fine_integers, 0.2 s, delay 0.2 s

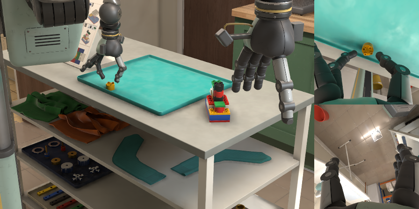R 383 -550 345, 0 0 -100, 0 100 0, 126, tips 0 -75 145, 23 74 147, 0 74 147, -23 74 147. L 295 412 52, -5 4 -100, 71 -71 -6, 42, tips 0 31 145, 23 -103 129, 0 -29 147, -23 -102 129. Base. Camera -42 -1297 702, 26 88 -40, 96 -29 -1
38271,-54988,34548,-8,-31396,-13,12610,0,-7531,14509,2303,7363,14674,0,7363,14674,-2303,7363,14674,29491,41162,5235,-28520,-11809,454,4213,0,3057,14475,2303,-10280,12903,0,-2926,14674,-2303,-10241,12912,0,0,0

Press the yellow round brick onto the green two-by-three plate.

38302,-54971,34541,-8,-31399,-30,12610,0,-7529,14510,2303,7361,14675,0,7361,14675,-2303,7361,14675,29461,40933,3216,-28515,-11811,461,4219,0,3067,14467,2303,-10215,12895,0,-2935,14668,-2303,-10178,12985,-1,0,-3
